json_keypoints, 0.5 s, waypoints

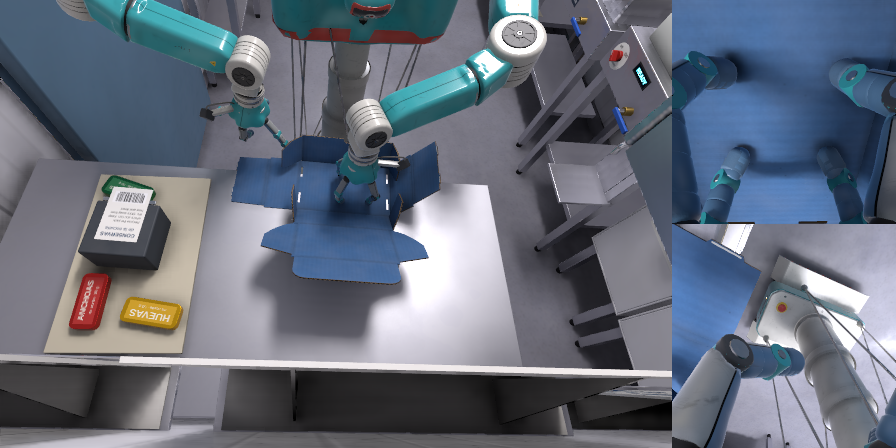R 330 -266 951, -5 -11 -99, -93 36 1, 77, tips 0 7 113, 98 0 106, 0 98 107, -94 0 110. L 452 -26 916, 1 1 -100, 78 62 1, 71, tips 0 43 123, 44 0 122, 0 -42 123, -42 0 124. Base. Camera 905 -158 1649, -44 10 -89, 6 99 8
{"right": {"points": [335.4, -252.6, 1069.6, 375.0, -283.4, 950.2, 284.2, -248.4, 950.8], "thumb": [0.0, 6.8, 113.2], "index": [97.9, 0.0, 106.5], "middle": [0.0, 97.6, 106.8], "ring": [-94.2, 0.0, 110.2]}, "left": {"points": [451.1, -27.6, 1036.1, 487.6, 2.4, 916.7, 415.9, -54.3, 915.5], "thumb": [0.0, 42.6, 123.3], "index": [43.5, 0.0, 122.5], "middle": [0.0, -42.2, 123.5], "ring": [-41.5, 0.0, 123.7]}, "base": [0.0, 0.0, 0.000]}

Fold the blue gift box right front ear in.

{"right": {"points": [355.2, -199.6, 1062.1, 403.4, -211.7, 942.5, 306.3, -209.2, 942.6], "index": [98.3, 0.0, 106.1], "middle": [0.0, 97.1, 107.1], "ring": [-100.2, 0.0, 105.3]}, "left": {"points": [450.6, -28.7, 1029.6, 488.3, 4.3, 910.6, 413.4, -54.7, 908.8], "thumb": [0.0, 43.0, 123.5], "index": [43.6, 0.0, 122.4], "middle": [0.0, -46.5, 124.4], "ring": [-48.5, 0.0, 124.7]}, "base": [0.2, 0.0, -0.001]}
